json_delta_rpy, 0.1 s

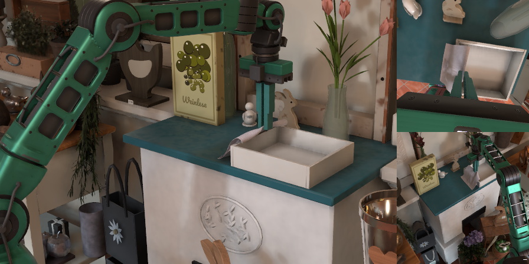R 926 -252 93, 0 1 -100, 0 -100 -1, 6. Camera -346 -1191 632, 69 64 -33, 67 -74 -3

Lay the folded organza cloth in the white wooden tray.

{"arm": {"position": {"x": 0.0, "y": -15.1, "z": -8.5}, "grip": 0.03}}
